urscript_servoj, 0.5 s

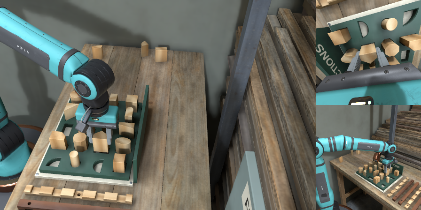R joints 26 -6 110 0 77 -113, 532 -230 79, 0 0 -100, -100 5 0, 43. Camera 695 -863 791, 0 75 -67, 100 3 4
servoj([0.4560, -0.1122, 1.9136, 0.0042, 1.3393, -1.9800])
rq_move(155)

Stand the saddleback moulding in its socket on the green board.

servoj([0.4537, -0.1122, 1.9162, 0.0048, 1.3370, -1.9782])
rq_move(179)
